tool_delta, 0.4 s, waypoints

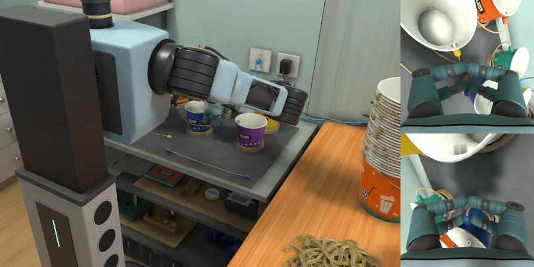R 71 637 1221, 17 86 48, -49 50 -71, 0, tips 19 -6 108, 19 7 108, -19 12 109, -19 -12 109. L -99 600 1292, 27 84 47, 79 -47 40, 0, tips 19 4 109, 19 -7 111, -19 -7 110, -19 7 110. Base. Camera 707, 0 50 87, 100 -1 0

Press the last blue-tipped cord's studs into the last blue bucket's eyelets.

R500500500t500502501i500499500m500498499r500502499 L495491517503506456500t500497498i500506496m500504497r500496497 B500500500
